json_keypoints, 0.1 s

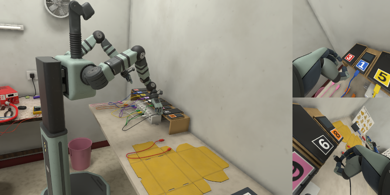R 479 -313 104, 4 -2 -100, -26 -96 1, 2, tips 15 28 91, 15 48 92, 6 38 53, -8 37 47. L 593 135 202, 41 -29 -87, -58 -82 0, 11, tips 14 -23 90, 15 -56 92, 5 -36 62, -8 -34 55. Base. Camera -411 -1117 647, 65 68 -33, 74 -67 8
{"right": {"points": [473.6, -310.7, 224.2, 481.9, -302.0, 104.3, 476.0, -323.6, 104.4], "thumb": [14.9, 28.1, 90.7], "index": [15.2, 48.4, 92.1], "middle": [5.5, 37.8, 52.9], "ring": [-8.2, 36.5, 46.7]}, "left": {"points": [544.2, 169.5, 305.8, 584.0, 122.7, 201.6, 601.9, 148.0, 201.6], "thumb": [14.4, -22.8, 90.2], "index": [14.8, -56.2, 91.6], "middle": [5.3, -36.4, 62.3], "ring": [-8.2, -33.8, 55.1]}, "base": [0.0, 0.0, 0.000]}

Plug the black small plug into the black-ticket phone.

{"right": {"points": [481.3, -312.3, 225.6, 485.9, -302.7, 105.7, 480.4, -321.9, 105.6], "thumb": [16.9, 45.6, 80.7], "index": [19.2, 32.4, 81.1], "middle": [5.5, 37.8, 52.4], "ring": [-8.2, 36.1, 47.1]}, "left": {"points": [544.2, 169.5, 305.8, 584.0, 122.7, 201.6, 601.8, 148.0, 201.6], "thumb": [14.4, -22.6, 90.2], "middle": [5.3, -36.6, 62.5], "ring": [-8.3, -33.8, 55.2]}}
